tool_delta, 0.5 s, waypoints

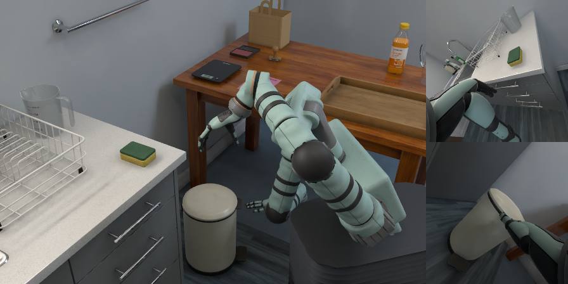R 213 1423 1587, -20 98 7, -92 -21 32, 25, tips 47 87 62, 22 121 81, 3 129 85. L 10 725 1101, 0 100 0, 98 0 21, 81, tips 13 10 103, 18 -89 104, 3 -90 105. Camera 1747, -1 54 84, 100 1 0

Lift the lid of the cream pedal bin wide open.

R497521538500500500501t500500500i500500501 L500500501
